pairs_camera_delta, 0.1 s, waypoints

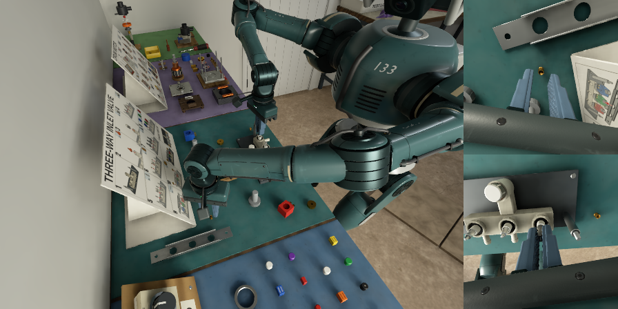R 100 -87 832, 3 70 71, -47 -62 63, 7. L -61 159 659, 3 70 72, -98 -11 15, 22. Base. Camera 617, -3 -70 -71

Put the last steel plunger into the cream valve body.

R: position x=+0 y=+11 z=+11 rotation rx=+0.0 ry=+0.1 rz=+0.5 grip=-3 | L: position x=+0 y=+1 z=+0 rotation rx=+0.0 ry=+0.4 rz=+0.2 | base forward=+1 left=+0 turn_left=+0.0
